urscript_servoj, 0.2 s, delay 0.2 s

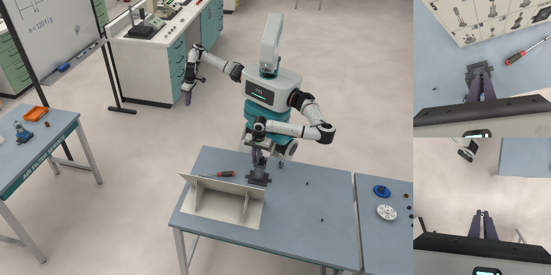R joints 141 71 -124 118 -77 100 -71, 374 -373 260, 5 -13 -99, 92 39 0, 9. L joints 100 50 -94 114 -83 90 85, 413 207 171, 0 0 -100, 37 -93 0, 9. Torso joints 364. Base. Camera 1392 861 1348, -52 -55 -65, -71 71 -3
servoj([2.4674, 1.2398, -2.1574, 2.0515, -1.3407, 1.7415, -1.2416]) # right
rq_move(237) # right
servoj([1.7485, 0.8760, -1.6486, 1.9877, -1.4437, 1.5770, 1.4869]) # left
rq_move(237) # left
set_torso([0.364])
set_base([0.000, 0.000, 0.0000])

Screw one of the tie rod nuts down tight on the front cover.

servoj([2.4675, 1.2386, -2.1571, 2.0506, -1.3400, 1.7418, -1.2416]) # right
rq_move(254) # right
servoj([1.7326, 0.8685, -1.6494, 1.9886, -1.4569, 1.5668, 0.9574]) # left
rq_move(255) # left
set_base([0.000, 0.000, 0.0002])
